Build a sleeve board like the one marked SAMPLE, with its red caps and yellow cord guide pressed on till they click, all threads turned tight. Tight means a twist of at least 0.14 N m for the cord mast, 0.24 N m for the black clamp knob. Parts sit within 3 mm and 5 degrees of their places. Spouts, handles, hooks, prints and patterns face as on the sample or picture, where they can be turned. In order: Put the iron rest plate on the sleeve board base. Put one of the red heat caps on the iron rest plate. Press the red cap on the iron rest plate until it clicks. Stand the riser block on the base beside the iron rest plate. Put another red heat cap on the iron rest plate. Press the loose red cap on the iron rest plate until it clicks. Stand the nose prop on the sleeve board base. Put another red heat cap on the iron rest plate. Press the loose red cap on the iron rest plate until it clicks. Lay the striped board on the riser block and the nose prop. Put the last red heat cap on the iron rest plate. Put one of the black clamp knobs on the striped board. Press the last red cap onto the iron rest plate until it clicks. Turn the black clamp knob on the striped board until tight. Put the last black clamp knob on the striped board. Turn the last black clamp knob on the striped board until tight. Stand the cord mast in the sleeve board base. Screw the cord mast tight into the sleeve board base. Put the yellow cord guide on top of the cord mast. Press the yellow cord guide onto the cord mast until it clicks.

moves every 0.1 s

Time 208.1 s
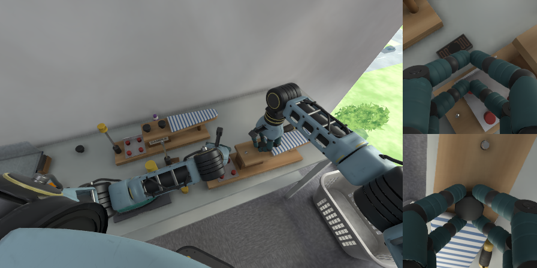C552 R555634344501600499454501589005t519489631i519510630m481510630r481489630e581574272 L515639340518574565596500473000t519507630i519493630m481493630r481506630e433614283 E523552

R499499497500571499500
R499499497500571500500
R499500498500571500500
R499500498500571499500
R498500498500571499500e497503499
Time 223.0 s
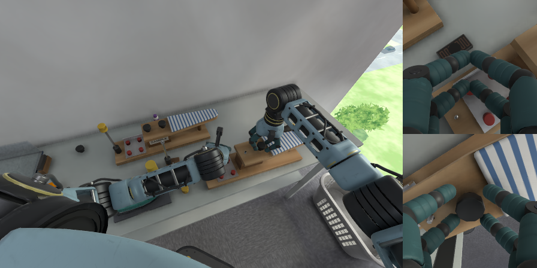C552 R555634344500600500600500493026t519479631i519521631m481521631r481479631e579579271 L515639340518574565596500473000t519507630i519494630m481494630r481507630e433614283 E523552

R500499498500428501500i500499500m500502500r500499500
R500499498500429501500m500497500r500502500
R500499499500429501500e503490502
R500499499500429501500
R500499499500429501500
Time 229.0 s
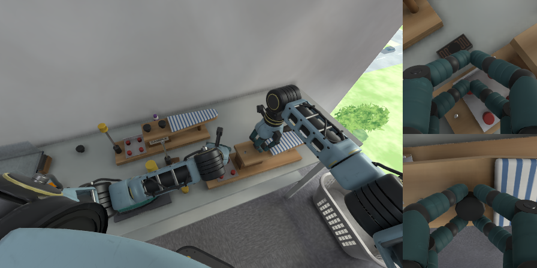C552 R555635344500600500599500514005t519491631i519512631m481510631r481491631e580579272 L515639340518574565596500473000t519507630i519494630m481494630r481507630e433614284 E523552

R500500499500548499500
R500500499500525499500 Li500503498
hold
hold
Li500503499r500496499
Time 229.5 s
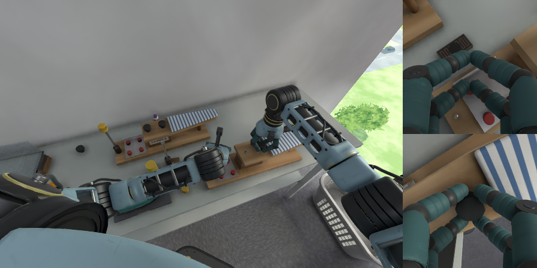C552 R555635344500600500598500482004t519491631i519512631m481510631r481491631e579580271 L515639340518574565596500473000t519507630i519494630m481494630r481507630e433614284 E523552

R500500499500503500500
R500500499500521500500e500499501
R500500499500541500500
R500500499500556500500
R500500499500558499500
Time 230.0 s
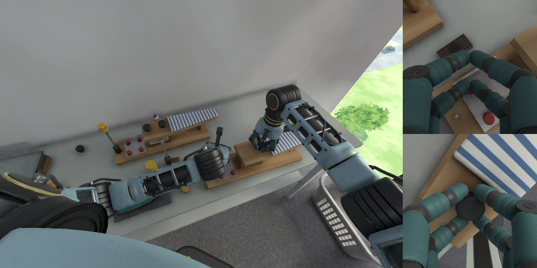C552 R555635344500600501579500439004t519491631i519511631m481511631r481491631e579581271 L515639340518574565596500473000t519507630i519493630m481494630r481507631e433614284 E523552

R500500499500542499500
R500500499500522499500
R500500499500507500500t499508497i500489496m500490496r500510496
Rt499509496i500488495m500488495r500511495
hold
hold
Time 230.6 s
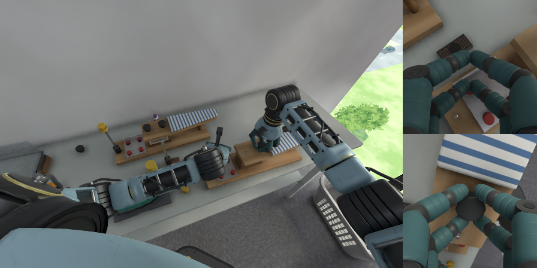C552 R555635345501600501559500419005t519491631i519512631m481511631r481491630e577582271 L515639340518574565596500473000t519507630i519493630m481494630r481507631e433614284 E523552

R501499498t499505498i500492497m500493497r500506497
R501498498500497501500t500496499i500501499m500502499r500497499
R501498498500483501500t500490500i500507500m500508500r500490500
R501498499500466501500t500490500i500508500m500509500r500490500
R500498499500449500500t499491501i500508501m500509501r500490501e503490503
R500499499500439500500t499497500m500504500r500495500 Li500504498
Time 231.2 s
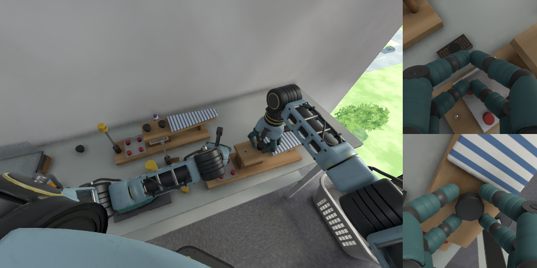C552 R555634344500600500583500444022t519480631i519518631m481519631r481482631e578581271 L515639340518574565596500473000t519507630i519493630m481494630r481507631e433614283 E523552

R500499499500434501500i500501500m500501500r500498500
R500499499500433501500t500501500r500501500 Lr500497498
R500499499500432501500
R500499499500432501500 Li500504499
R500499499500432501500
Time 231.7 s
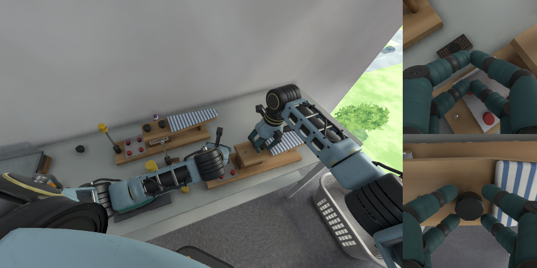C552 R555635344500600500595500530023t518480631i519520631m481520631r481480631e580578272 L515639340518574565596500473000t519507630i519494630m481494630r481507630e433614283 E523552

R500499498500432501500e503491503
R500499498500432501500
R501499499500432500500
R500499499500433501500
R500499499500433501500 Li500503498
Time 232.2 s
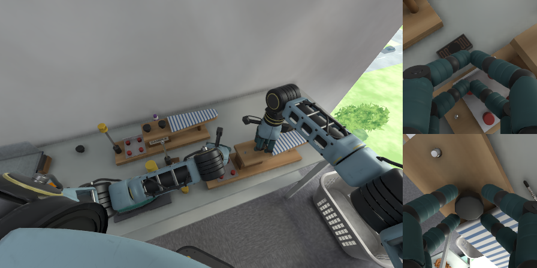C552 R555635344501600499523500597023t518480631i519520631m481520631r481481631e581575272 L515639340518574565596500473000t519507630i519494631m481494630r481507630e433614283 E523552

R500499499500432501500
R500499498500433500500
R500499498500438500500e501493503
R500499499500446500500t500505500i500495500m500496500r500504500
R500500499500464500500
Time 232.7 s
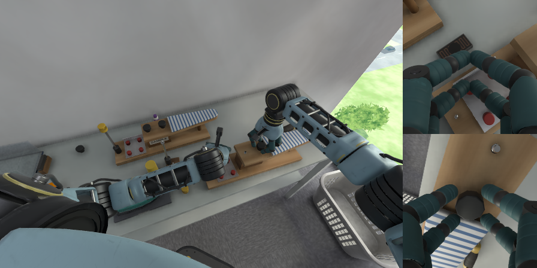C552 R555634344501600500427501568022t518481631i519519631m481520631r481481631e582573273 L515639340518574565596500473000t519507630i519494630m481494630r481507630e433614283 E523552

R500501499500486500500t500505500m500496500r500504500
R500500498500518500500t500505500i500495500m500496500r500504500
R500500498500544500500t500505500i500495500m500496500r500504500
R499500498500561500500t500500499i500501500m500496500r500504500
R500500499500566500500i500502500m500496500r500504500
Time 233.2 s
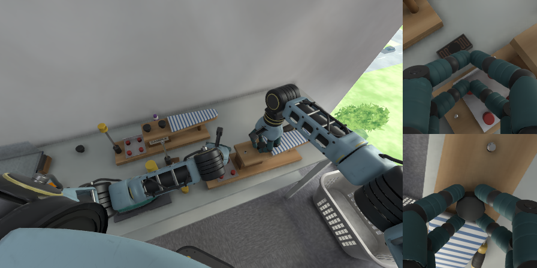C552 R555635344501600499439501579009t518487632i519513631m481514631r481487631e581574273 L515639340518574565596500473000t519507630i519494630m481494630r481507630e433614283 E523552

R500500500500568499500t500503499i500498499m500498499r500501499e497502499
R500500499500564499500t500508498i500491497m500494497r500504498
R499499498500545499500t500512496i500486495m500490495r500506497
R499499498500524500500m500491496
R499499499t500511496i500487495m500492497r500505498
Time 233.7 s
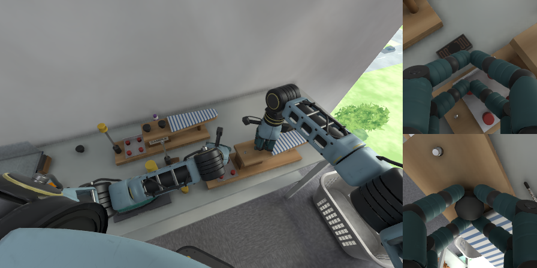C552 R555635344501600499521501598009t518487631i519512630m481510629r481493629e581575272 L515639340518574565596500473000t519507630i519494630m481494630r481507630e433614283 E523552

Rt500511496
hold
R499499499501504500500
R499499499501524499500
R499499499500544499500
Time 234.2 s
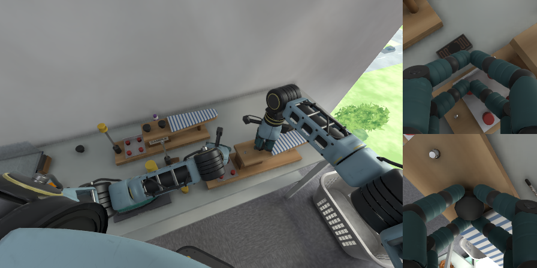C552 R555635344500600499527501596008t519487631i519512630m481509629r481493629e581576272 L515639340518574565596500473000t519507630i519494630m481494630r481507630e433614283 E523552

R499499499500541499500t500510496m500492497r500506497
R499499499500524500500
R499499499
hold
hold
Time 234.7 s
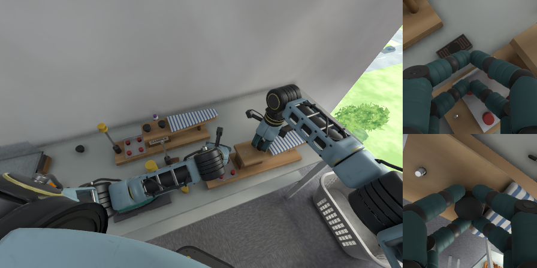C552 R555635344500600499563501578006t519488631i519510630m481509629r481494629e580577272 L515639340518574565596500473000t519507630i519494630m481494630r481507630e433614283 E523552

R499499499500519499500
R499499499500534499500
R499499499500533499500
R499499499500519500500
hold
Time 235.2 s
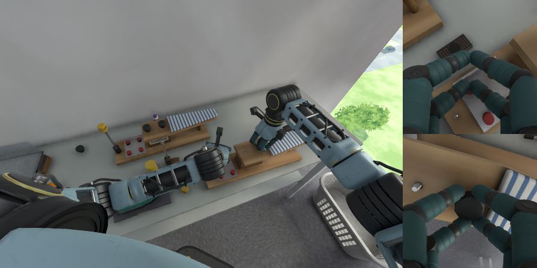C552 R555635344500600500584500554006t519488631i519510630m481509629r481495628e580578272 L515639340518574565596500473000t519507630i519494630m481494630r481507630e433614283 E523552

hold
hold
R499498500500497500500t500505498i500495498m500496498r500502499 L496499496499501501500t500499500i500502499m500501499r500498499
R499498500500493500500t500499500i500499500m500501500r500499500 L490498492498502502500t500507501i500493501m500493501r500506501
R499497500500493500500t500498500i500502500m500502500r500498500 L477496486495504505500t500515501i500485501m500485501r500515501
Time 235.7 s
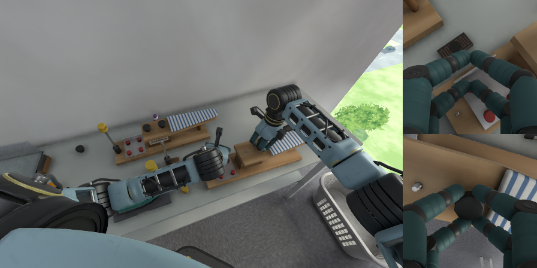C552 R555635344500600499582501557007t519487631i519510630m481509629r481494629e580578272 L514639339518574564596501472000t519508631i519493630m481492630r481507630e432614283 E523552

R499496499t500496500i500504500m500504500r500496500 L464494481493506508500t500517501i500483501m500483501r500517501
R499493499t500493500i500509500m500509501r500490501 L450492479490509511500t500512500e458484501
R499489499t500492500i500511500m500511501r500486501 L440492479487511512500t500505500i500494500m500494500r500506500e449476502
R498481499502500499500t499493500i500511500m500508501r500484502e505491502 L434492481486513513500e443467503
R499475499504500499500t500499500i500505501m500504501r500487502 L433493484485514513500t500499500e442459502
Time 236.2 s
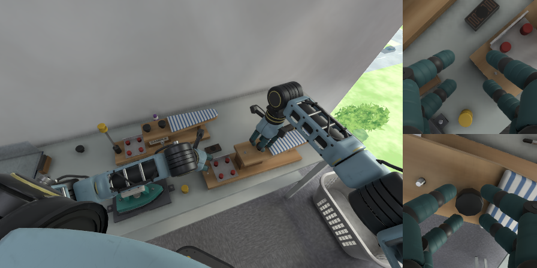C552 R555632344500600500581500559026t519478631i519520630m481519630r481482630e581577272 L493636330515585550591509459031t519524631i519477631m481477632r481523631e413606283 E523552

R500468499509501500500i500501501r500496501 L432494487485514512500
R501465498514502501500t500502500r500501501 L433494490485513511500m500501500
R501467497518502501500r500503500 L437494493486512510500i500501500r500499500
R501473496518501500500i500499500 L441494495488511509500t500499500
R501478497518501500500 L443495498488512508500e468447485
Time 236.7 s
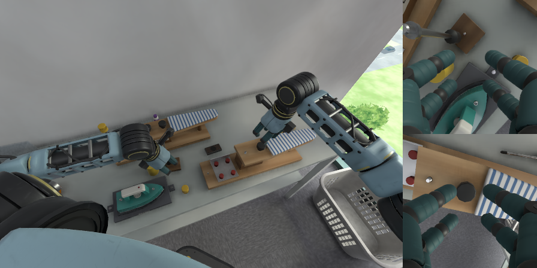C552 R555618344500598520582488557026t519479631i519521631m481521631r481479631e592576266 L465635326509595529579511440029t519523631i519477631m481477631r481523631e390579282 E523552

R501480498519502500500 L440495501488512507500e480478466
R501481498521502501500 L435496503488512507500e488504452
R501482496521502501500 L430497504489511506500
R501484496521501501500 L429499505489511506500e500514463
R501487497521501501500 L430500507490510505500
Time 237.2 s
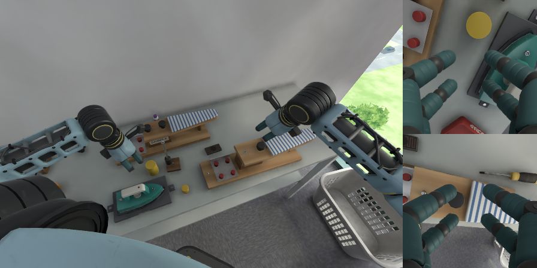C552 R555610344500587549583473548026t519479631i519521631m481521631r481479631e601579258 L437633327504599511566505425028t519522631i519478631m481478631r481522631e384577264 E523552

R501489498522501501500 L431501510491508505500
R501490498522502501500 L431502512493506504500
R501491498521502501500 L432503514495504503500e503507496
R500493497520501501500 L433504516
R500495497517500501500e508508482 L434506518
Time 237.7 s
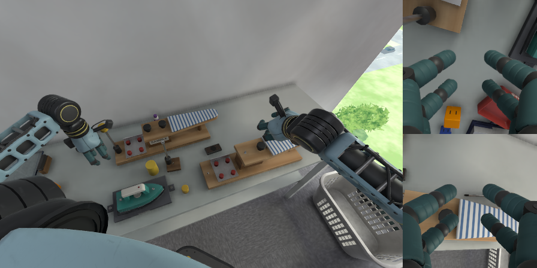C552 R555605345500570572585462537026t519479631i519521631m481521631r481479631e606584248 L411634332501600500559499419028t519522631i519478631m481478631r481522631e385580259 E523552

R500497497513500501500e506506486 L435509521
R500499498508500501500 L437513525
L440517528
L444522532
L449526535
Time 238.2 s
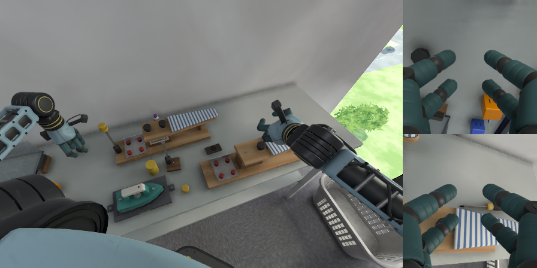C552 R555604344499558582585458531026t519479631i519521631m481521631r481479631e608585245 L384639343501600499558499419028t519522631i519478631m481478631r481522631e385577268 E523552

L456528535501500501500
L464527531
L474521525
L484515517
L493509509501500502500
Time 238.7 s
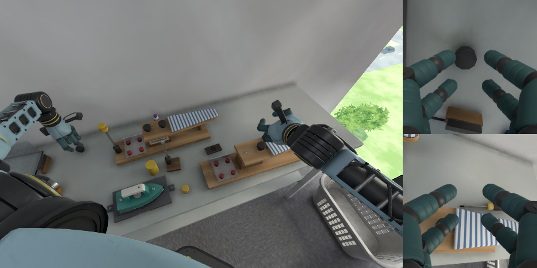C552 R555604344499558581585458531026t519479631i519521631m481521631r481479631e608585244 L367651357502600499558498419028t519522631i519478631m481478631r481522631e391576287 E523552

hold
L500501500
hold
hold
hold
hold
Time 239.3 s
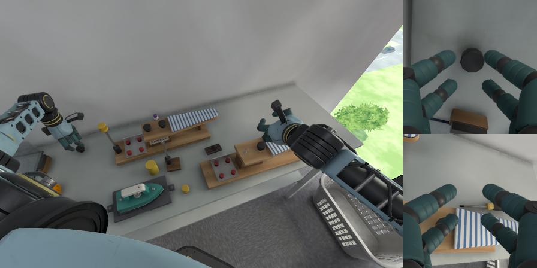C552 R555604344499558581585458531026t519479631i519521631m481521631r481479631e608585244 L366653358500600500558500419028t519522631i519478631m481478631r481522631e392577289 E523552

R501499499
R502499499 L501498498
hold
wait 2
L502503498
L502507497501499500500
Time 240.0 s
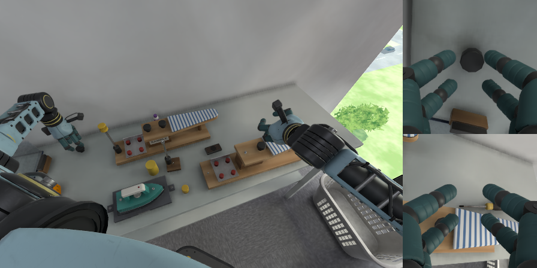C552 R556604344499558581585458531026t519479631i519521631m481521631r481479631e608585244 L366653358500600500558500419028t519522631i519478631m481478631r481522631e392577289 E523552

L502514496
L501517496500498500500
L501515497
L501512498t500495500i500505500m500506500r500495500
L501506499
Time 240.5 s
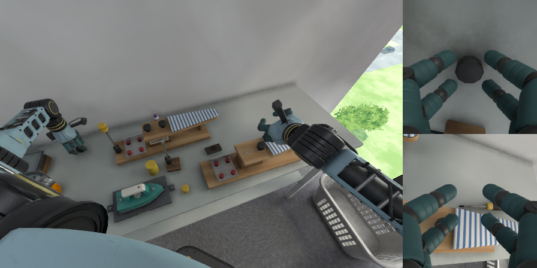C552 R556604344499558581585458531026t519479631i519521631m481521631r481479631e608585244 L367659357500600500560500420028t519522631i519478631m481478631r481522631e394580290 E523552

L501503498t500494500i500505500m500506500r500495500
Lt500494500i500505500m500506500r500495500
L500499498t500494500i500505500m500506500r500495500
L500499499t500494500i500505500m500506500r500495500
Lt500494500i500505500m500506500r500495500
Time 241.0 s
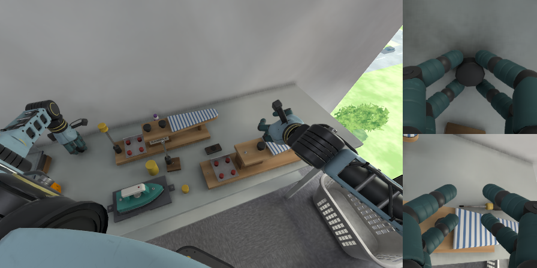C552 R556604344499558582585458531026t519479631i519521631m481521631r481479631e608585244 L367661357500600500560500420012t519513631i519485631m481486632r481515631e395581290 E523552

Lt500500499i500505500m500501500r500494500
Lt500498500i500501500m500503499r500499500
Lt500495498i500506498m500508497r500494498
Lt500491496i500510495m500513494r500490495
Lt500490496i500513494m500516493r500486494
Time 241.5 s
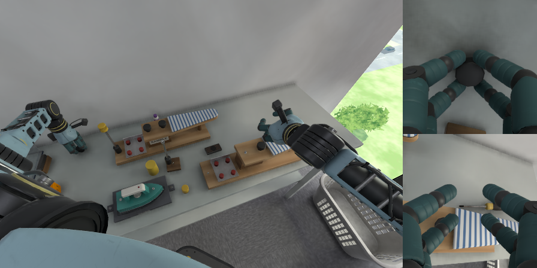C552 R555604344499558581585458531026t519479631i519521631m481521631r481479631e608585244 L367661357500600500560500420006t519510631i519488631m481488632r481512631e395581290 E523552

R501499499 Lr500487494
R501494499 L501496498
R501487500 L501492498
R500473502 L503485501
R500460503 L505479504
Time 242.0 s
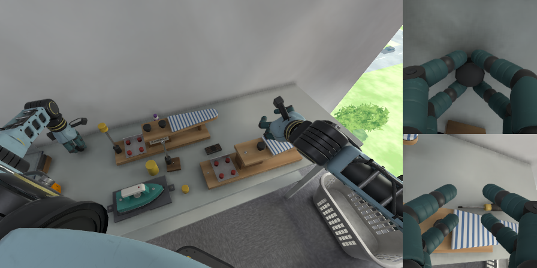C552 R556600345499558582585458531026t519479631i519521631m481521631r481479631e608584245 L367659358500600500560500420003t519509631i519489631m481489631r481511631e394580290 E523552

R502447503e501479516 L512469509
R505438502e503472517 L519461514
R508433498501500500500e505470514 L529455517
R512433493501500501500e506471510 L536452518
R517436485501499504500e511474499 L543453517
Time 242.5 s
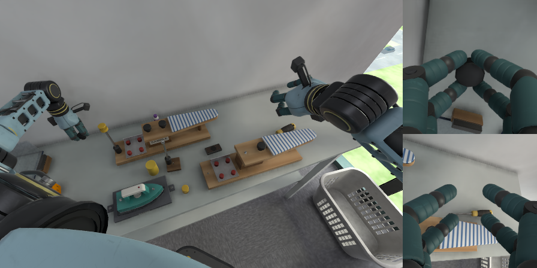C552 R558574345499558582585458531026t519479631i519521631m481521631r481479631e610573251 L376643364500600500560500420003t519509631i519489631m481489631r481511631e391574290 E523552

R524441477501498508500 L548455516
R532453467500495514500 L553459514
R538467458500494518500 L557464511
R541488452499492521500 L560469508
R541505449498492521500 L562472505
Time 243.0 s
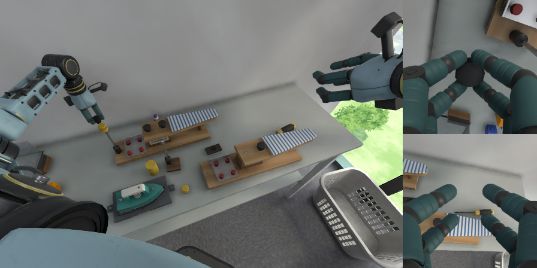C552 R571556331482556581590476537026t519479631i519521631m481521631r481479631e619568236 L398626371500600500560500420003t519509631i519489631m481489631r481511631e393572294 E523552

R539522449497493519500 L563476501
R536533452496494516500 L564480499
R531543455497496512500e502462410 L564483496500499499500
R525548459497496508500e495426418 L565485494500498499500
R521553463e488411438 L565488492e520508517
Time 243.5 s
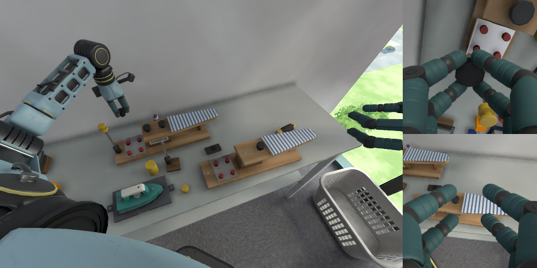C552 R584570312462553576589498546026t519479631i519521631m481520631r481479631e623558197 L426617371500600500561500421003t519509631i519489631m481489631r481511631e400577301 E523552

R521555466 L566491490500498500500e518501518
R522557469 L565494489500497500500e518497518
R521557470 L566495488500497499500e520498519
R516552474500501500500 L566496486500497499500e523499519
R511545478 L566497485500497499500e527500520
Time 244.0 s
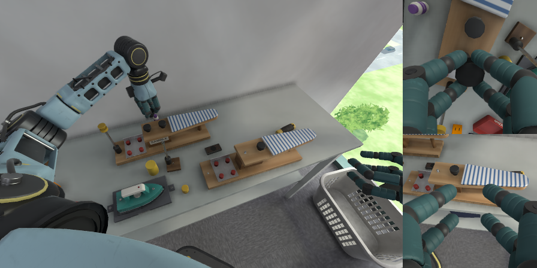C552 R593594299461553576589500546026t519479631i519521631m481521631r481479631e618540185 L455614367499600500564501423003t519509631i519489631m481489631r481511631e408577309 E523552

R506532485 L565499484500496499500e529498520
R503521490 L565500484500496499500e533500519
R501511494 L564500483500496499500e535499519
L564501482500497499500e539501517
L564502481500497499500e541499516
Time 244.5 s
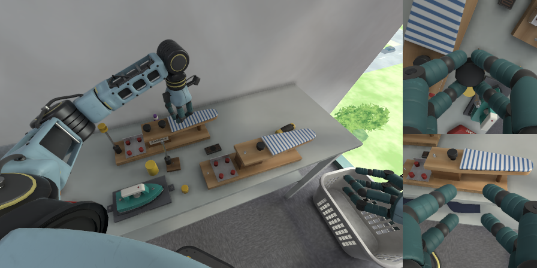C552 R594604295461553576589500546026t519479631i519521631m481521631r481479631e618542184 L483614360499600500568501427003t519509631i519489631m481489631r481511631e423577317 E523552

L564503481500496499500e543498514
L563504480500496499500e546500511
L563505480500496499500e548503507
L562507478500496499500
L562507478500496499500
